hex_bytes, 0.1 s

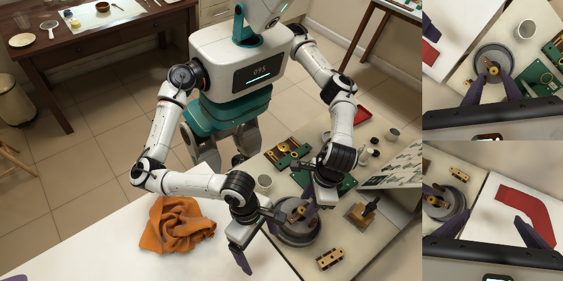R 140 745 203, 31 92 -23, -64 2 -77, 118. L 301 764 341, 0 100 0, 8 0 100, 46. Base. Camera 923, 1 79 61, 100 -1 0

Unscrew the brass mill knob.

8008008008008008001407FF801832800800800A49800800800
